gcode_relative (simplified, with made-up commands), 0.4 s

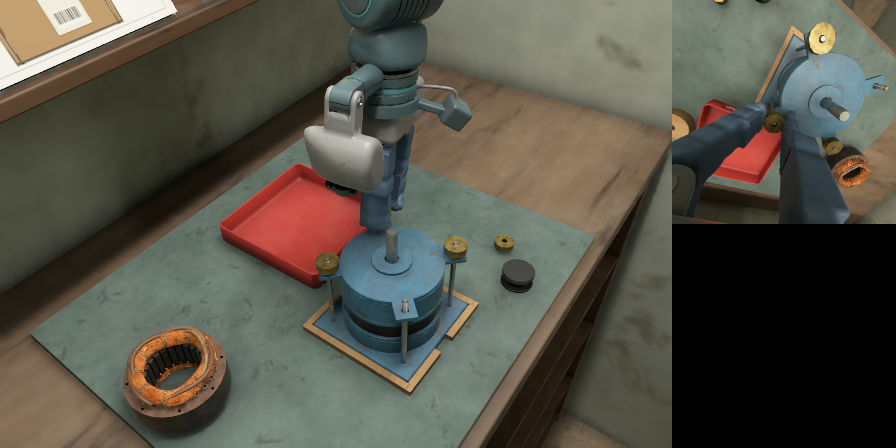R 528 -290 122, 3 13 -99, 17 98 13, 24. Camera 412 180 545, 25 -71 -66, -96 -28 -6

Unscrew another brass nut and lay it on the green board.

G91 G1 X-9.5 Y-3.9 Z0.2 A0.0 B0.1 C48.2 S0.3
